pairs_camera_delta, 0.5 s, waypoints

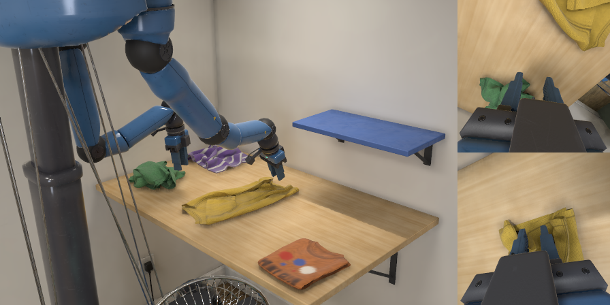R 183 82 1953, 26 73 63, 60 38 -70, 25. L -176 44 1930, 11 92 37, -42 38 -82, 39. Base. Camera 815, -4 -94 -34

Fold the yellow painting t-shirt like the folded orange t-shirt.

R: position x=+12 y=+12 z=+5 rotation rx=-3.4 ry=+1.9 rz=-4.7 grip=-5 | L: position x=+29 y=+77 z=-78 rotation rx=+2.6 ry=+22.0 rz=+10.2 | base forward=+0 left=+0 turn_left=+0.0
